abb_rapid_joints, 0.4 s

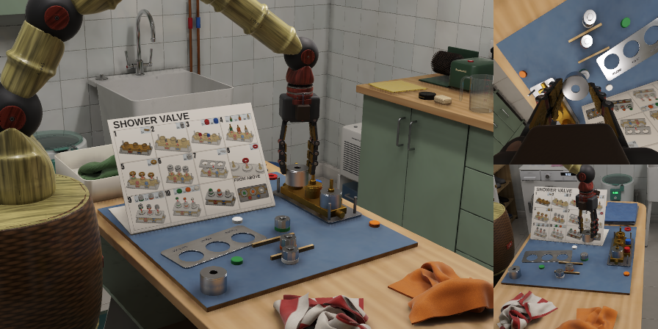R joints 6 28 25 74 0 54 101, 696 -73 188, -1 -1 -100, -96 29 1, 56. Torso joints 329. Base. Camera -146 -1507 755, 42 85 -32, 90 -44 1
MoveAbsJ [6.2,27.6,25.1,73.5,-0.4,53.8,101.2], vmax, fine, tool0;
g_MoveTo 56.0;
Set_torso [329.2];
Set_base [0.0,0.0,0.0];

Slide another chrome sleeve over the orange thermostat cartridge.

MoveAbsJ [-0.1,38.3,20.1,61.4,0.1,59.6,106.7], vmax, fine, tool0;
g_MoveTo 46.1;
